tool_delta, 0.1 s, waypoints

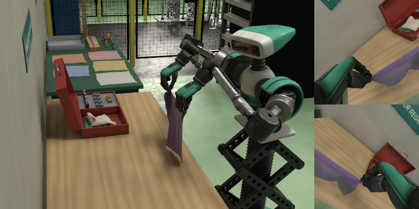R 72 670 1666, 0 100 1, -97 0 -26, 0, tips 15 44 124, 26 50 126, 5 45 123, -10 43 56, -22 42 51. L 129 671 1441, 1 100 0, 97 -1 25, 0, tips 16 -41 125, 24 -51 126, 6 -47 123, -10 -43 56, -22 -42 51. Base. Camera 951, 1 41 91, 100 -2 0

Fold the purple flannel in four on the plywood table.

R500509512500500500501t505531483i493483492m500490493r500500500l500500500 L500492514500500499500t503467484i495517492m498510494r500500500l500500500 B500501500
